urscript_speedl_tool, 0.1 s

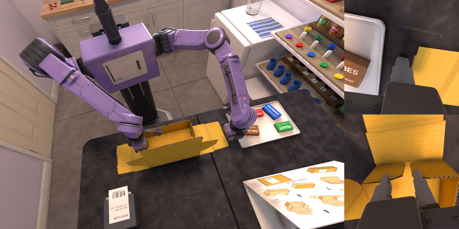R -173 679 237, 3 100 -8, -27 9 96, 39. L 234 746 307, 0 100 -1, -97 0 -23, 0. Base. Camera 760, -6 85 52, 100 7 0

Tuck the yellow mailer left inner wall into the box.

speedl(in_tool([0.000, 0.000, 0.000, 0.00, 0.00, 0.00]), a=5) # right
rq_move(144) # right
speedl(in_tool([-0.004, 0.035, -0.006, 0.00, 0.00, 0.00]), a=5) # left
rq_move(255) # left
set_base([0.000, 0.000, 0.00])
